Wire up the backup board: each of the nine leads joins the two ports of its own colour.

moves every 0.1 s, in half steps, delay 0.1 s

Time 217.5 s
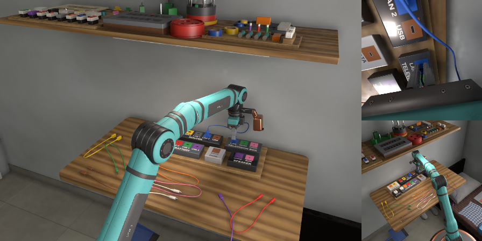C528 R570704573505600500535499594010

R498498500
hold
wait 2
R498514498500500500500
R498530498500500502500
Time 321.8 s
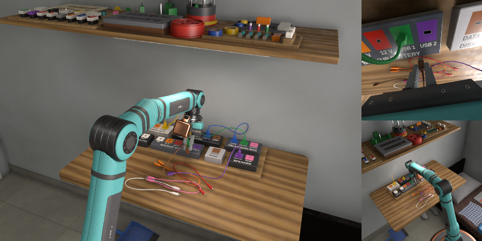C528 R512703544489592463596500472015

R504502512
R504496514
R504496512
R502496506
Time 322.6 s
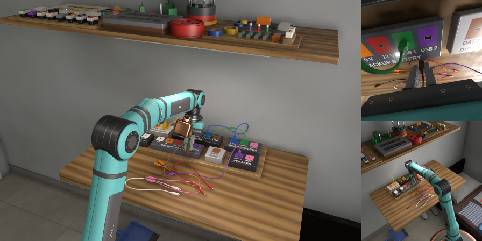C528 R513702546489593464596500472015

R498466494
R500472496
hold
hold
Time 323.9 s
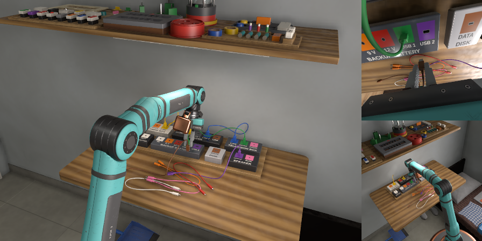C528 R513697545490593463596500473015

R504468504506432500500
R506460506508412500500
R508454506508400500500
R510454506508394500500
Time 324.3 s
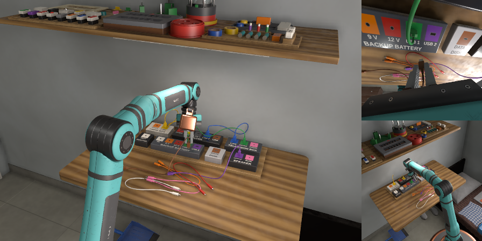C528 R514692546505594466599501517014

R512452506508392502500
R512452508508392504500
R512452508508392506500
R514454510506392506500
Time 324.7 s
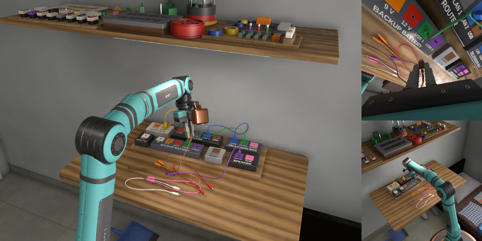C528 R516685548520595478571501571014

R516456513506392506500
R523458517504392504500
R529464525502392502500
R535468531502392498500
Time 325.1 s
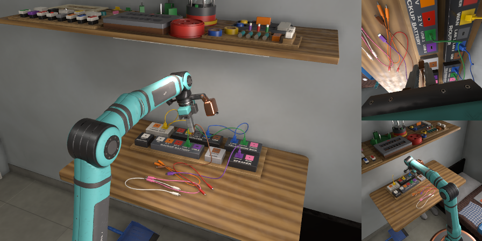C528 R519678551526597495516501599014

R546478544502394494500
R558486558506394488500
R570496570507394484500
R579500575511394482500
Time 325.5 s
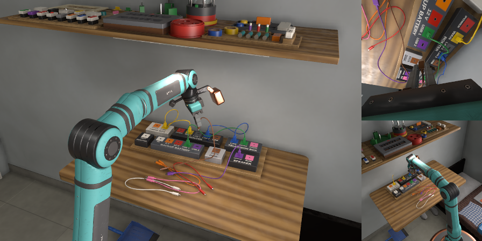C528 R528676559528595513457500590014

R583504577515396483500
R585512575518398485500
R578532569518414489500
R566554558516432491500
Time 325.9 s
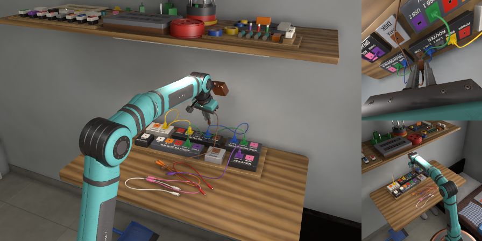C528 R539677571523592533418500557014

R547576542510460496500
R533586529506480498500
R521582519
R514568512
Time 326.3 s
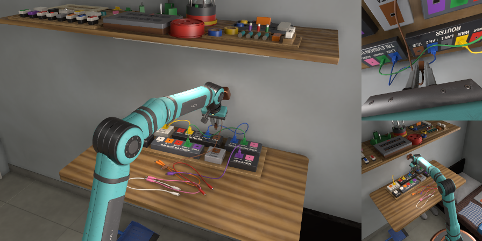C528 R548689578516589543407500536014

R508546506
hold
hold
hold
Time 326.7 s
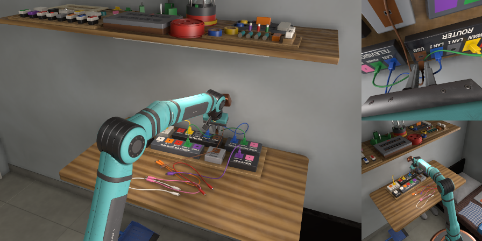C528 R549697579516589543407500536014

hold
hold
R498496500
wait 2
R498506502500498500500
R500516502
R500520502502498500500
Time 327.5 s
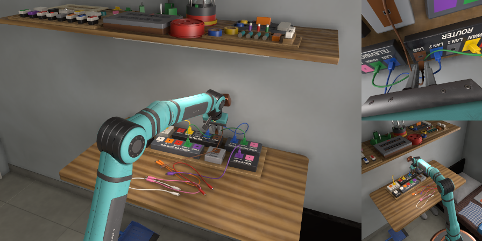C528 R549697580516589543406500535014

R500520502
R498518500500500500500
R498522500
R500528502496500500500
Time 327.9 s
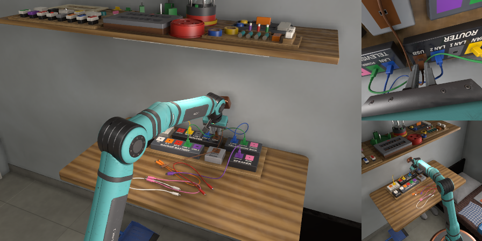C528 R549700580516589544406500535014

R500538504494500502500
R500534504
R500530502
R500510500498500502500
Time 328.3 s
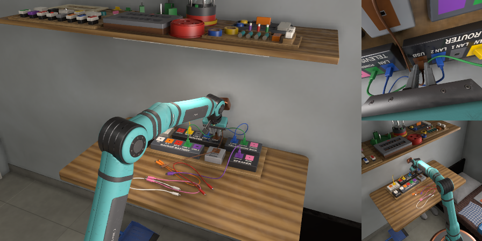C528 R549703580516589542406500535015

R498496498502500500500
R498492498
hold
hold
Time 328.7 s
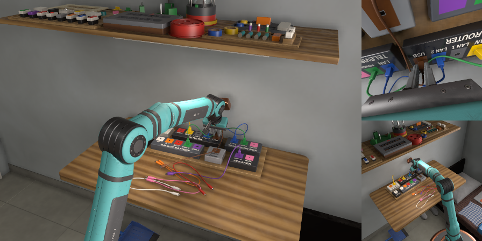C528 R549703580516589543406500535014

R498492498502500500510
R498492498502500500509
hold
hold
R498494498
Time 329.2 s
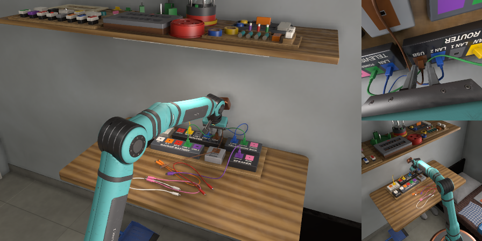C528 R549702580516589543406500535023

R496474492
R493448484498500502500
R491408476490500504500
R489374470480500507500
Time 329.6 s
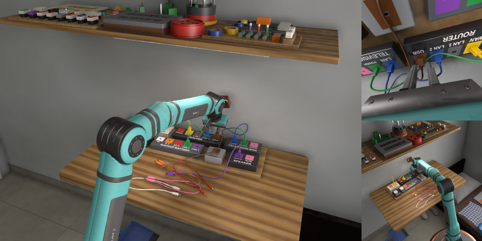C528 R549698579516589543406500535023

R487352468472500509500
R481346465468502511494
R460366455468512513500
R434394442470522513500
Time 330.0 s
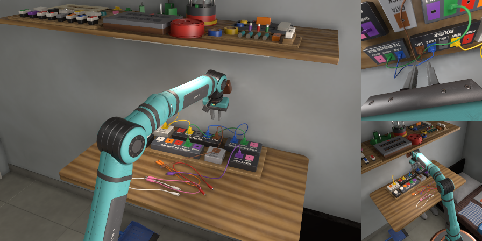C528 R546675574511595529406500535017

R401434425472536513500
R379466414474546513500
R365488409478552515500
R361504407480554515500
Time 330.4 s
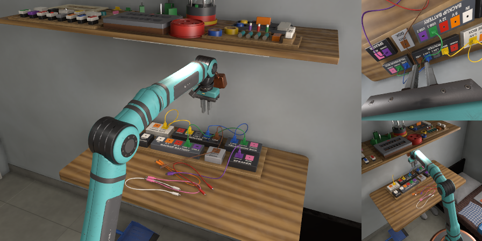C528 R531664562508599513416500554017

R361522409482554515500
R365540411484552515500
R377568418488548512500
R389592426490542510500
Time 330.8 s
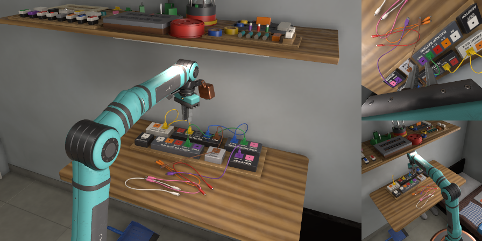C528 R506669546501600501438500579017

R406616437494536508500
R420632447496530506500
R443640462498522504500
R463642475
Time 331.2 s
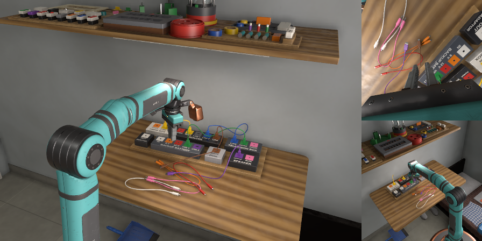C528 R493687538498600499453500588017

R484620487
R494594494
R498552496
hold
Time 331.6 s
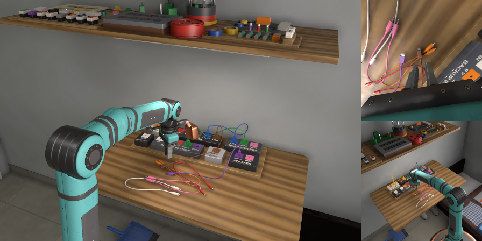C528 R490707536497600498456500590017

R498504498
hold
hold
R494512494494504514500
R488526490489508524500
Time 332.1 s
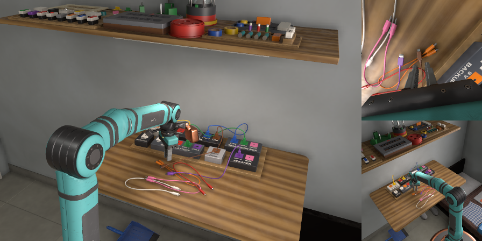C528 R490708536497600498456500590017

R486544488489508524500
R488548490493506516500
R490536492
hold
